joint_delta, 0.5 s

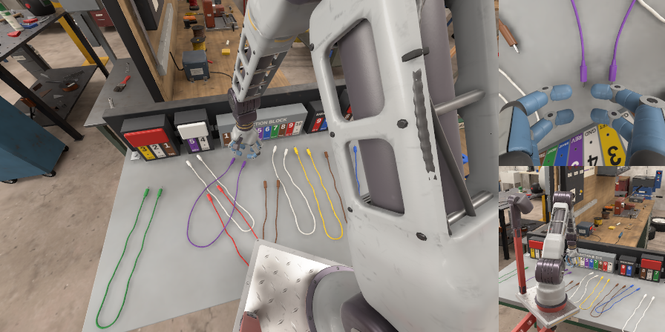R joints -40 41 107 -2 32 -44, 660 345 58, 1 -1 -100, 7 100 -1, 22, tips 18 -19 131, 18 19 131, -18 19 131, -18 -19 131. Torso joints 484. Base. Head 16 55. Camera 243 210 594, 55 16 -82, 28 -96 0

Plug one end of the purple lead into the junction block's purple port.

R467503552506443534501t500500500i500500500m500500500r500500500 B500500500
